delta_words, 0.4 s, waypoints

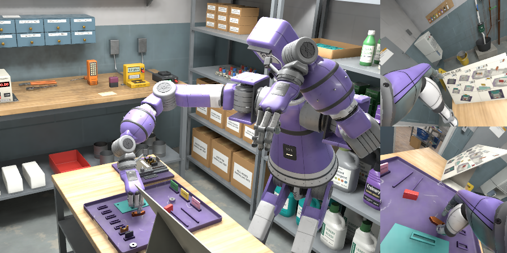R -156 798 1299, 0 100 -1, 41 -1 -91, 14, tips 15 26 124, 15 67 126, 6 43 74, -10 40 66. L 207 380 969, 0 100 0, 57 0 82, 96, tips 15 12 123, 21 -106 124, 4 -106 125, -13 -107 122. Base. Camera 834, 1 35 94, 100 -4 0

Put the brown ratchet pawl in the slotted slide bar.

R down 16 tipaway 0 close 1t500500500i500500500m500500499r500500499 L left 1 B500500500
